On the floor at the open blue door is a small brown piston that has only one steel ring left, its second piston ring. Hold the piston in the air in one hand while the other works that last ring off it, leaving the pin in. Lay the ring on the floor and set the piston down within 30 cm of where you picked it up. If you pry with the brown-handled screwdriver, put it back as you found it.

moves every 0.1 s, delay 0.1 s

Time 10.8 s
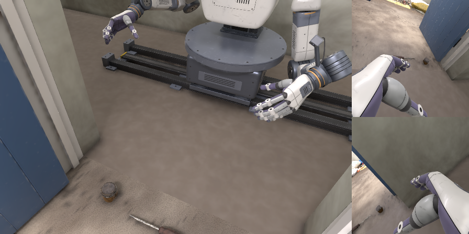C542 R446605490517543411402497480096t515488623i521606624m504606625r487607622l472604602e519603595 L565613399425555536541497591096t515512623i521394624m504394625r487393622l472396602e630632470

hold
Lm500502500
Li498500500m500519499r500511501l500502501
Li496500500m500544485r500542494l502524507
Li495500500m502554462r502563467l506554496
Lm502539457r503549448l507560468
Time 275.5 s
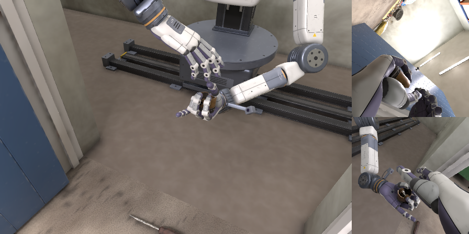C542 R506581390508599511594497467032t569592582i525638603m504641613r483625613l462598603e450542465 L519592379476407473549464580015t515473624i522448599m503439615r488449595l463380588e612602439

Rt497495505i494478517m499480513r500494504l500504497
Rt495480511i491445529m499432515r502457516l502484510
Rt485466511i492422521m501405482r505415497l511442509
Rt473457501i498432506m503426454r507418460l517425479
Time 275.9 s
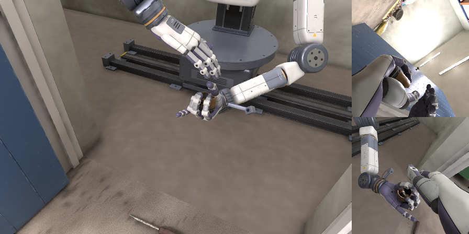C542 R506581390508599511594497467008t556594583i520616619m503618624r483622614l460613594e450542465 L519592379476407473549464580015t515473624i522448599m503439615r488449595l463380588e612602439

Rt472463493i501461497m502468456r505452451l513446458
Rt481476495l509481466
Rt490489498i500495499m500499493l503498487
Rt497497499i500497499r500500494l501500495
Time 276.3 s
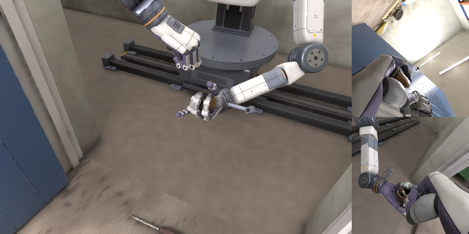C542 R506581390508599511594497466000t526548582i517552626m506544577r490540573l477538565e450542465 L519592379476407473549464580015t515473624i522448599m503439615r488449595l463380588e612602439

R500501501499500499500t498498499i500498499
R500502502496502497500t498499498
R499504504493504494500
R499505506491505492500i500498500
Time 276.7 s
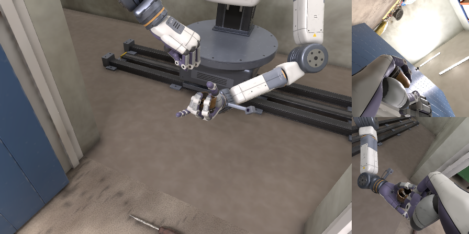C542 R506582390509599509594494466000t522544581i517548624m506544574r490540567l478538560e449543467 L519592379476407473549464580015t515473624i522448599m503439615r488449595l463380588e612602439

R500507507490506491500
R500507508488506490500i500499500
R499508508488506489500i500501500
R499507508488506488500
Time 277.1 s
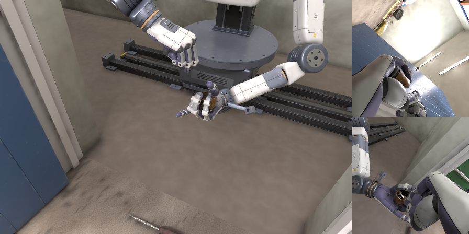C542 R507584393522597493589477460000t521544580i517547624m506544574r490540567l478538560e441550476 L519592379476407473549464580015t515473624i522448599m503439615r488449595l463380588e612602439

R500508508488507488500
R500508508488507489500
R501508508488507489500i500502501
R501508508488507489500
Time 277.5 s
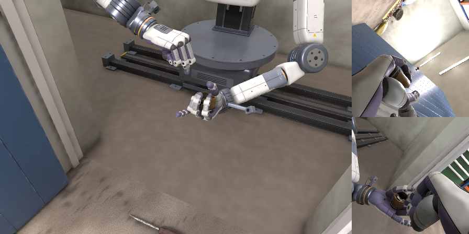C542 R507587395536590475580456458000t521544580i518546624m506544574r490540567l478538560e435561489 L519592379476407473549464580015t515473624i522448599m503439615r488449595l463380588e612602439

R501509508488506489500
R500509508488506489500
R500509508488507489500
R501509508488507489500
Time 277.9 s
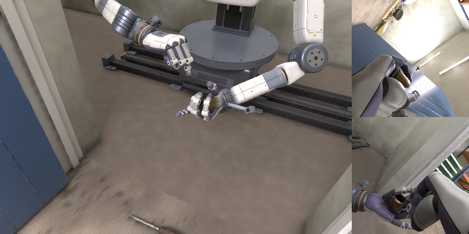C542 R508590398546577456567438460000t521544580i518548624m506544574r490540567l478538560e435573500 L519592379476407473549464580015t515473624i522448599m503439615r488449595l463380588e612602439

R503512504488506490500
R505518498489506491500
R507523491493504493500
R508524487497502497500
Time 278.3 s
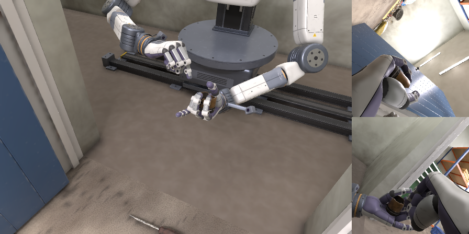C542 R509594399551562440554423466000t521544580i518548625m506544574r490540567l478538560e444588510 L519592379476407473549464580015t515473624i522448599m503439615r488449595l463380588e612602439

R508521485
R507518486
R506514489500500500500
R503509493
